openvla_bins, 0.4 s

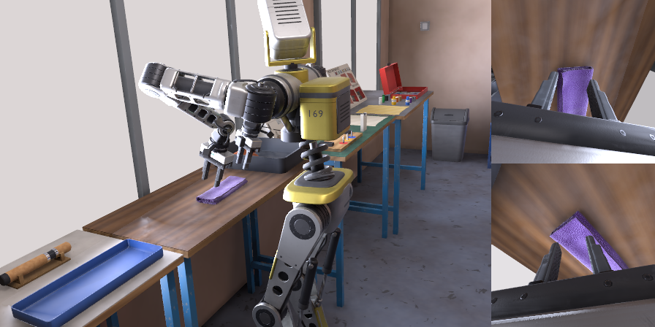R -12 0 1837, -23 89 39, 53 45 -72, 39. L -119 56 1626, -22 87 44, -77 -43 47, 46. Base. Camera 614, -7 -95 -29

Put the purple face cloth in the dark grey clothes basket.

123 123 131 105 182 136 96 119 124 110 118 147 124 106 128 128 128
